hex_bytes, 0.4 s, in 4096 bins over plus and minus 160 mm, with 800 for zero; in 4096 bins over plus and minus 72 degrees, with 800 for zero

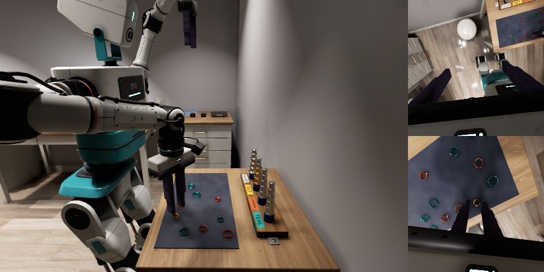R -88 379 512, 1 100 1, -63 1 -77, 27. L -55 -94 963, 0 100 0, -12 0 -99, 128. Base. Camera 420, -1 31 95, 100 2 0

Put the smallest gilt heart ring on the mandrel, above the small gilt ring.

7EF808805800800800C92800800800800800800000800800800
